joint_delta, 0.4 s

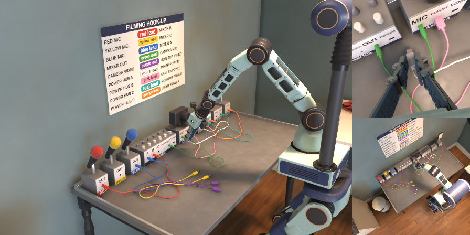R joints -30 36 -19 110 -13 9 38, 617 90 80, 49 -9 -87, -16 -99 1, 16. Torso joints 333. Base. Camera -370 1453 899, 57 -73 -39, -79 -61 -3

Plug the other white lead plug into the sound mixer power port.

R596548604430475493416484 B500500500
